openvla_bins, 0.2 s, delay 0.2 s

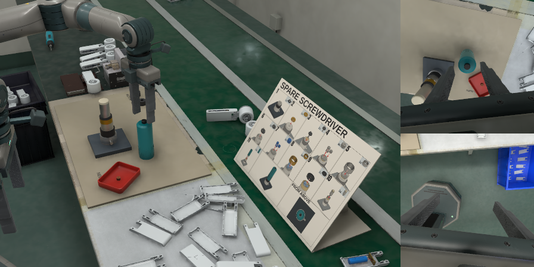R -388 146 960, -1 83 56, 19 55 -81, 128. L -171 -59 1392, -1 83 56, 67 42 -61, 62. Base. Camera 897, 0 -83 -56

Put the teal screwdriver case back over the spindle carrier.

128 128 128 128 128 128 255 128 144 139 128 128 128 123 128 128 128
